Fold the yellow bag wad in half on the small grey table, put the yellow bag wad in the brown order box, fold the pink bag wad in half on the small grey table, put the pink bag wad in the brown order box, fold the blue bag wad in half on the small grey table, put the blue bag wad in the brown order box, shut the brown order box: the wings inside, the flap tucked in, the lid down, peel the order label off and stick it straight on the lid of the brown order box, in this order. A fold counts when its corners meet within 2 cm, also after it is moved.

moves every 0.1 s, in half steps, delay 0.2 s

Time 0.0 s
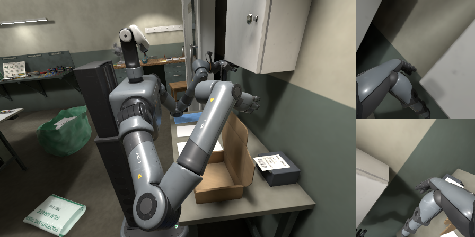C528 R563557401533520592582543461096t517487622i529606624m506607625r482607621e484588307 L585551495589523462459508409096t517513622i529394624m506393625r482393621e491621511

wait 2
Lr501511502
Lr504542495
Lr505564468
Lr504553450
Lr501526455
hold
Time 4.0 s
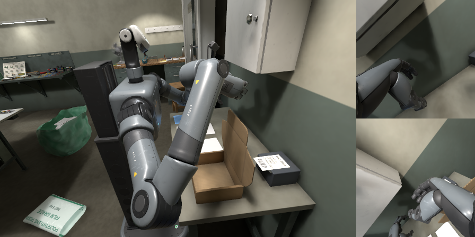C528 R552542397533520592582543461028t516525624i526569625m506569624r485570621e484582305 L565585454534594502406534495066t517494623i527412625m506412625r487459567e505604520

B489500527
B484499541
R494498506 L494498506 B479499552
B476499560
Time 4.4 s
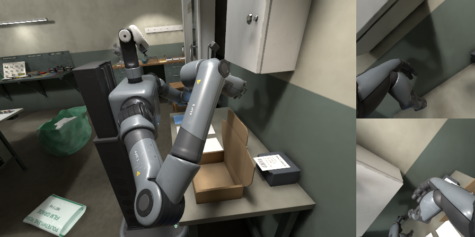C528 R552542401530520593583543464028t516525624i526569625m506569624r485570621e486582307 L562585458534594503406534491066t517494623i527412625m506412625r487459567e499604523

B473498566
B471498572
B470498574
R498498501 B470498573
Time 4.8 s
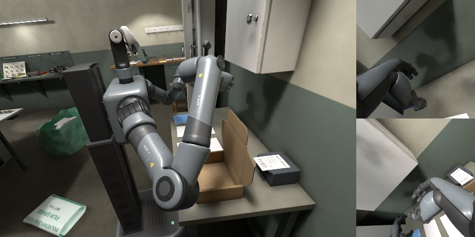C528 R545542418515520597587543477028t516525624i526569625m506569624r485570621e497582316 L546585476533594508409534477066t517494623i527412625m506412625r487459567e470605531

B470498572
L500500500 B472498566
B476498559
B480499550
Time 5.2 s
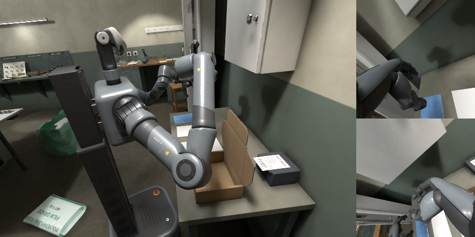C528 R529542442490520598590543500028t516525624i526569625m506569624r485570621e507581330 L515585499530594516418534455066t517494623i527412625m506412625r487459567e433605533

R504502498 B483499539
L504500498 B488499527
B494500515
R504500498 L504500498 B497500502
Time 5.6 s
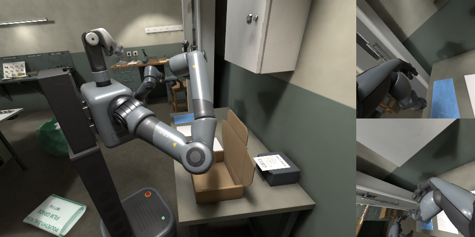C528 R516542455475520595589543515028t516525624i526569625m506569624r485570621e512582341 L493585510527594521426534442066t517494623i527412625m506412625r487459567e406605529

B495500489
B489500474
L500498496500502500500 B483500459
R494496492 B477501447
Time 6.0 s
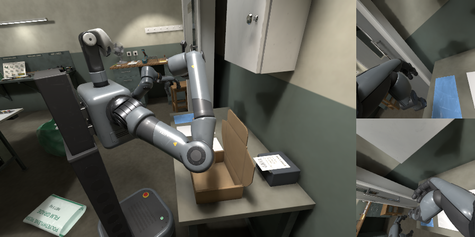C528 R514542456473520594589543516028t516525624i526569625m506569624r485570621e511582341 L490585509527594521427534441066t517494623i527412625m506412625r487459567e403605528

R496498493 B473501438
B470502431
L499500498 B468502426
B467502424
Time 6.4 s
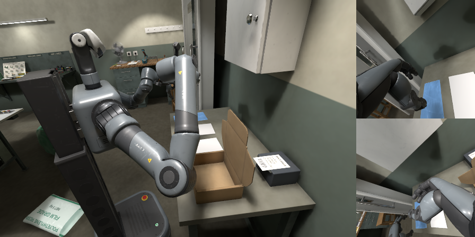C528 R510542433487520597590543503028t516525624i526569625m506569624r485570621e491582321 L495585490530594517419534453066t517494623i527412625m506412625r487459567e411605522

B468502426
B469502430
R501500502 B472502437
B477501448
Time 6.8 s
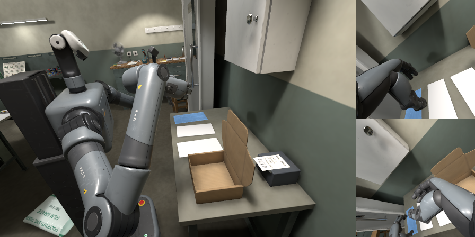C528 R500542402509519598589543483028t516525624i526569625m506569624r485570621e456582297 L497585461533594510410534472066t517494623i527412625m506412625r487459567e423605510

L502500504 B482501460
R505502504 B487501472
L502502504 B494501486
R503500505 L500502504
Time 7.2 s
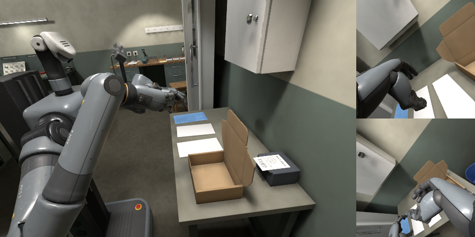C528 R487542381525519595585543469028t516525624i526569625m506569624r485570621e427582284 L495584439534594505407534487066t517494623i527412625m506412625r487459567e430605500

hold
hold
hold
hold
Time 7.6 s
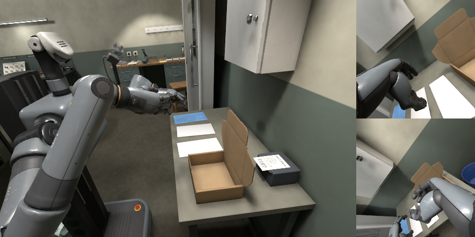C528 R486542378528520594584543466028t516525624i526569625m506569624r485570621e423582283 L494585437534594503407534490066t517494623i527412625m506412625r487459567e430605499

hold
hold
R501498502 L501498502 B500500500
R500488500e500488500 L500488500e500488500
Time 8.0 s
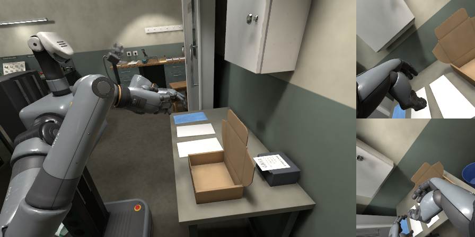C528 R485542379528520594584543467028t516525624i526569625m506569624r485570621e423582283 L494585437534594504407534490066t517494623i527412625m506412625r487459567e430605499

R499472498e500472500 L499472498e500472500
R497458499e500460500 L497458499e502460499
R498452501e503454501 L498452501e504458498
R501454502e503454501 L501454502e504458498
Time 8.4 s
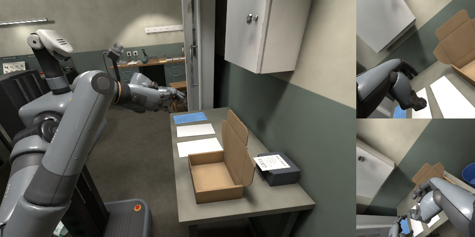C528 R486539379528520594584543467028t516525624i526569625m506569624r485570621e423579283 L494581437534594503407534490066t517494623i527412625m506412625r487459567e430602499

R501464502e498462501 L500464500e498460501
R500478500e494478501 L500480500e493472504
hold
hold
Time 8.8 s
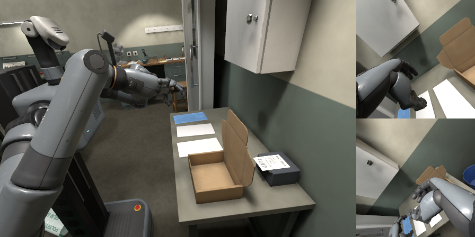C528 R486529379527520594584543467028t516525624i526569625m506569624r485570621e424569283 L494572437534594503407534490066t517494623i527412625m506412625r487459567e431592499

hold
hold
hold
R498500501
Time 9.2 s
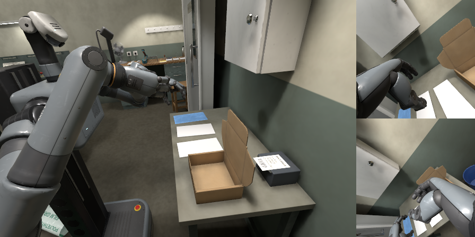C528 R486528379527520594584543467028t516525624i526569625m506569624r485570621e423568283 L494571437534594504407534490066t517494623i527412625m506412625r487459567e430591499

R495498503504498503500
R490496507511496508500e497506499
R484494513520494512500e493508499
R477492517526490515500e491514500
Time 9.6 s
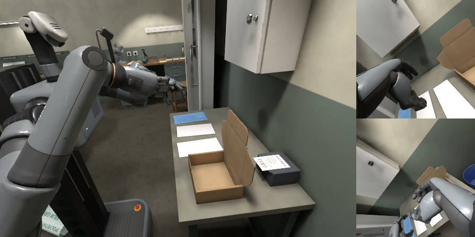C528 R485528379527519595584544468028t516525624i526569625m506569624r485570621e423568283 L494571437534594503407534490066t517494623i527412625m506412625r487459567e430591499

R472486520536488521500e490522503
R466478518545486528500e486522503
R463470515550484534500e483524502
R462464509557484540500e480530506
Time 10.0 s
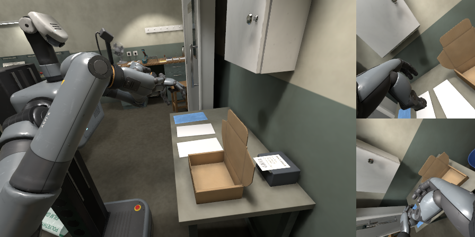C528 R480526383519502598579559484028t516525624i526569625m506569624r485570621e422571283 L494571437534594503407534490066t517494623i527412625m506412625r487459567e430591499

R464454501567482548500e476534506
R471446488572482554500e474534507
R479440473576482561500e471536509
R489438454581480568500e465538512
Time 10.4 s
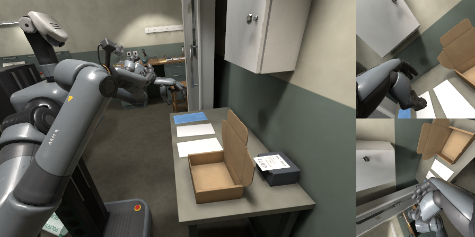C528 R472516384512463592556579524028t516525624i526569625m506569624r485570621e417577284 L494571437534594503407534490066t517494623i527412625m506412625r487459567e430591499

R504440435588480575500e460540515
R521448416592478582500e456540515
R538462402594476586500e454538516
R553482388597476589500e450538517
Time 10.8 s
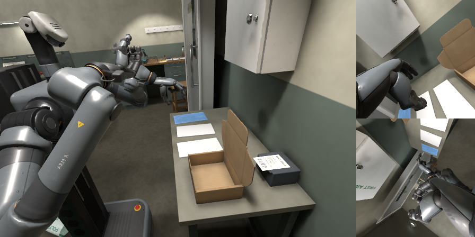C528 R470501373532426559509564576028t516525624i526569625m506569624r485570621e409585286 L494571437534594503407534490066t517494623i527412625m506412625r487459567e430591499

R566508377599476592500e447538519
R572538375602476593500e443534521
R573566377604476592500e440530523
R569594384606476593500e439528526
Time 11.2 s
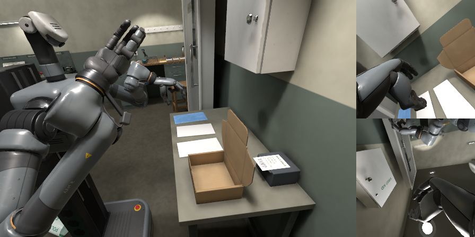C528 R483498348576437515472488595028t516525624i526569625m506569624r485570621e398592289 L494571437534594503407534490066t517494623i527412625m506412625r487459567e430591499

R560618395607476590500e438524529
R548638411607478586500e436520529
R532650433604480585500e439516530
R517652450597486580500
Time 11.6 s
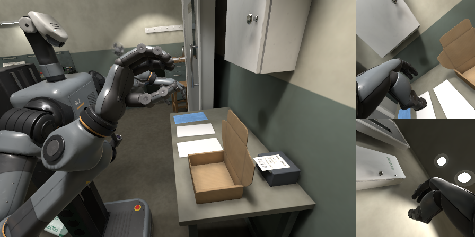C528 R499520321600497505495411546028t516525624i526569625m506569624r485570621e385597293 L494571437534594503407534490066t517494623i527412625m506412625r487459567e430591499

R503648467570492571500e447496515
R495634478527496563500e456478494
R490618485487494557500e470462478
R484602491466488547500e480456470
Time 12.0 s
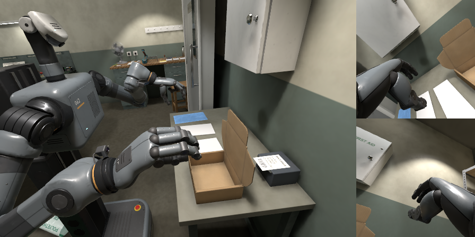C528 R503554311585542531549414483028t516525624i526569625m506569624r485570621e372598298 L494571437534594503407534490066t517494623i527412625m506412625r487459567e430591499

R475590495461480541500e484454470 L500500500
R466580500465476537500e486456474
R463566504471474531500e490458476
R464554505476474527500e491464480
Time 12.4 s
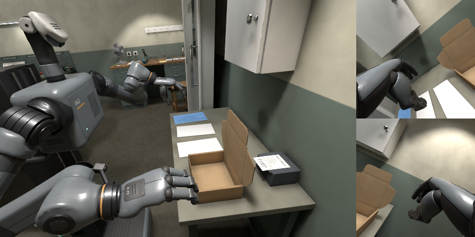C528 R498580308560575526578437502028t516525624i526569625m506569624r485570621e366590293 L494571437534594504407534490066t517494623i527412625m506412625r487459567e430591499

R468540508477474521500e498468483
R472530508482478517500
R478522505486482512500
R483514502490486507500
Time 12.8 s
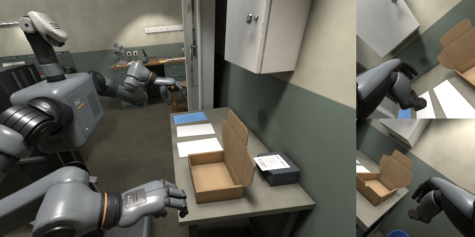C528 R490592309541589520585455526028t516525624i526569625m506569624r485570621e364582289 L494571437534594503407534490066t517494623i527412625m506412625r487459567e430591499

R489508501493490504500
R496504500496494502500
hold
hold
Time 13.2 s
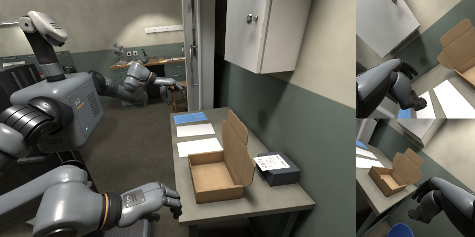C528 R485596310531594515584465542028t516525624i526569625m506569624r485570621e364578287 L494571437534594504407534490066t517494623i527412625m506412625r487459567e430591499

L495524496
L491550491
L486574487
L484592483500498500500
